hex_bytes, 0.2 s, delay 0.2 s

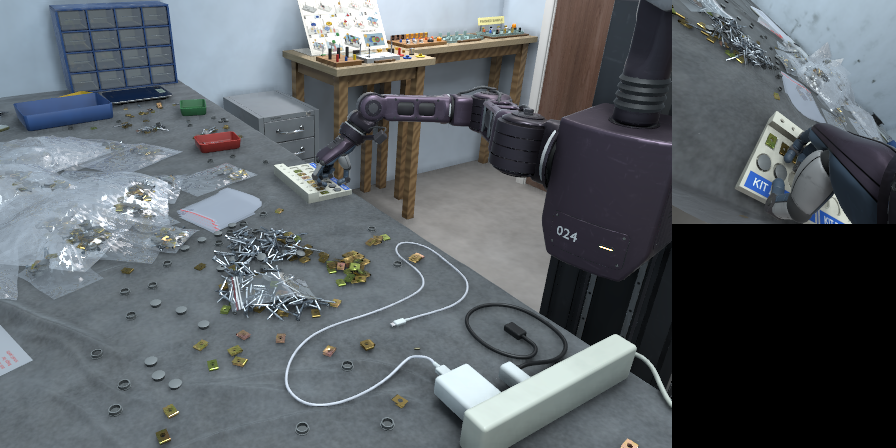R -7 502 1175, 0 100 -1, -95 0 -32, 13, tips 14 21 91, 14 57 92, 6 37 60, -8 34 53, -19 34 47. Base. Camera 512, 0 45 89, 100 -1 0

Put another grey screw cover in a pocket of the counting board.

8128127948237F37FFD5580080080080080080080080080080180280C800800800800800800
